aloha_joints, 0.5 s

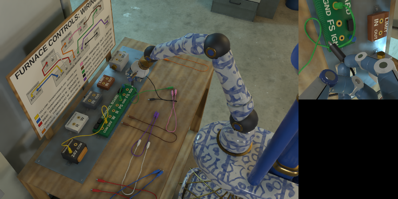R joints 16 28 7 101 -7 24 32, 631 -113 982, 46 -8 -88, 69 -59 41, 13, tips 0 28 102, 8 -2 142, -5 -4 140. Torso joints 538. Base. Camera 127 798 2071, 26 -58 -77, -91 -42 1
[0.288, 0.489, 0.115, 1.761, -0.114, 0.411, 0.551, 0.09, 0.000, 0.028, 0.102, 0.008, -0.002, 0.142, -0.005, -0.004, 0.140, 0.538, 0.000, 0.000, 0.000]

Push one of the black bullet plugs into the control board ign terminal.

[-0.136, 0.569, -0.364, 1.974, -0.333, -0.218, 0.427, 0.12, 0.000, 0.028, 0.102, -0.008, -0.004, 0.133, 0.011, -0.006, 0.129, 0.538, 0.000, 0.000, 0.000]
